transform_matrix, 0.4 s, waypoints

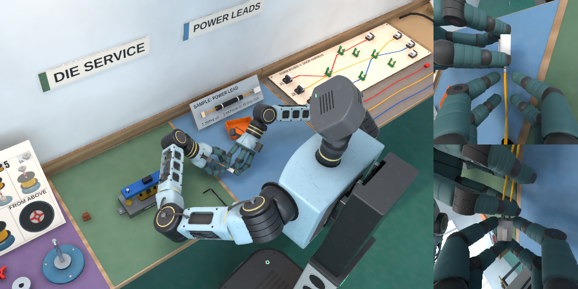R 338 0 66, -15 77 -61, -16 -63 -76, 16, tips 19 -16 131, 19 16 131, -19 7 130, -19 -4 130. L 392 3 40, -50 -60 -62, -17 77 -61, 14, tips 19 15 131, 19 -15 131, -19 -14 131, -19 14 131. Base. Camera -175 777 1284, 40 -51 -76, -71 -69 9
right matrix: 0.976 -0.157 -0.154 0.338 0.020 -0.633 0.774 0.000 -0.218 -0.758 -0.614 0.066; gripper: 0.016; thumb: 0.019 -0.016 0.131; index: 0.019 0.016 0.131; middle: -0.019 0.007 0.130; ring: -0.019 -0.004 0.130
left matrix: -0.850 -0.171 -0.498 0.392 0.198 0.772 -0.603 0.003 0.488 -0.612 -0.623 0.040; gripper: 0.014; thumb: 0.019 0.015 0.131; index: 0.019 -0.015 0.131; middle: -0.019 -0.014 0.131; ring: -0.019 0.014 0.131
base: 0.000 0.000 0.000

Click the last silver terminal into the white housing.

right matrix: 0.976 -0.156 -0.154 0.338 0.020 -0.633 0.774 0.000 -0.218 -0.758 -0.615 0.066; gripper: 0.001; thumb: 0.019 -0.006 0.127; index: 0.019 0.000 0.124; middle: -0.019 -0.007 0.123; ring: -0.019 0.009 0.123
left matrix: -0.853 -0.171 -0.493 0.392 0.196 0.771 -0.606 0.003 0.483 -0.613 -0.625 0.039; gripper: 0.004; thumb: 0.019 0.010 0.131; index: 0.019 -0.010 0.131; middle: -0.019 -0.009 0.131; ring: -0.019 0.009 0.131
